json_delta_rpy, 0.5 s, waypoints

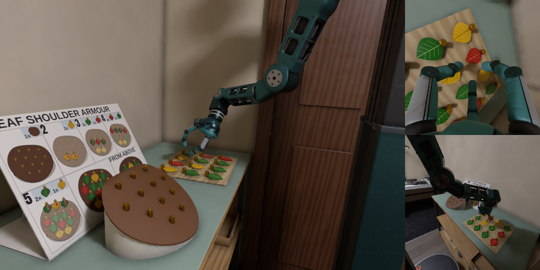R 505 -66 85, 58 12 -81, 57 -77 29, 42, tips 0 -30 153, 25 15 152, -26 15 153. Base. Camera 99 794 356, 38 -90 -22, -92 -40 5

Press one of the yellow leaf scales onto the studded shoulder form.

{"arm": {"position": {"x": 0.1, "y": -0.3, "z": -24.8}, "rotation": {"roll": 0.0, "pitch": 0.0, "yaw": -0.5}, "thumb": {"thumb_x": 0.0, "thumb_y": -0.1, "thumb_z": 0.0}, "index": {"index_x": 0.4, "index_y": -0.1, "index_z": 0.9}, "middle": {"middle_x": 0.4, "middle_y": 0.1, "middle_z": 0.3}}}
